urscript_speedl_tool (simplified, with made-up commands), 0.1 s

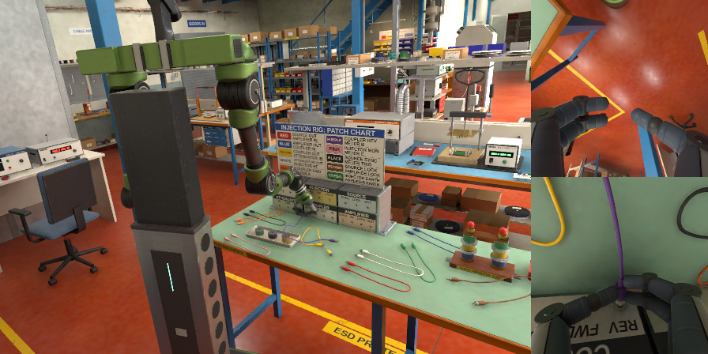R 133 808 1685, 2 97 25, -86 -11 49, 4, tips 0 -9 126, 12 12 130, -12 12 131. L -520 727 1712, -4 96 27, -99 -1 -11, 26, tips 0 22 129, 12 -21 131, -12 -21 131. Base. Camera 838, -3 33 94, 100 9 0

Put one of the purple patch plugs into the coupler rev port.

right: speedl(in_tool([-0.026, 0.003, 0.005, 0.00, 0.00, 0.00]), a=5)
right: rq_move(255)
right: set_thumb([0.000, 0.000, 0.000])
right: set_index([0.000, 0.000, 0.000])
right: set_middle([0.000, 0.000, 0.000])
left: speedl(in_tool([0.000, 0.000, 0.000, 0.00, 0.00, 0.00]), a=5)
left: rq_move(202)
left: set_thumb([0.000, 0.000, 0.000])
left: set_index([0.000, 0.000, 0.000])
left: set_middle([0.000, 0.000, 0.000])
set_base([0.000, 0.000, 0.00])
